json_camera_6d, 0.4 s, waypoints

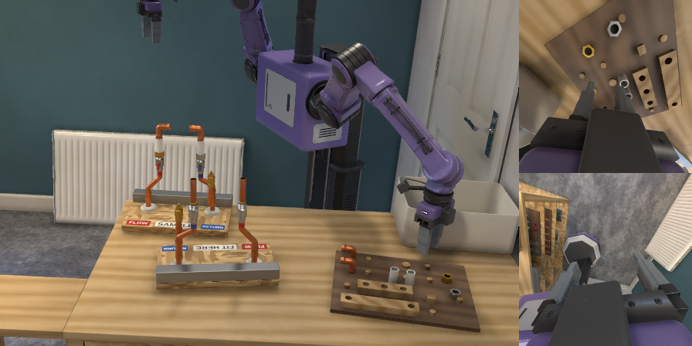R -376 -476 2151, -4 91 40, -46 -38 80, 94. L 416 178 1525, -6 91 41, -73 25 -64, 38. Base. Camera 878, 4 -91 -41
{"right": {"position": [-0.376, -0.476, 2.151], "rotation": [-0.887, 0.151, -0.437, -0.461, -0.378, 0.803], "gripper": 0.094}, "left": {"position": [0.416, 0.178, 1.525], "rotation": [0.686, 0.334, -0.646, -0.725, 0.247, -0.643], "gripper": 0.038}, "base": [0.000, 0.000, 0.000]}

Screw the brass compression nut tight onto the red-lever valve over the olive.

{"right": {"position": [-0.376, -0.476, 2.151], "rotation": [-0.887, 0.150, -0.438, -0.461, -0.379, 0.803], "gripper": 0.094}, "left": {"position": [0.476, 0.226, 1.547], "rotation": [0.695, 0.318, -0.645, -0.718, 0.257, -0.647], "gripper": 0.038}, "base": [0.000, 0.000, 0.000]}
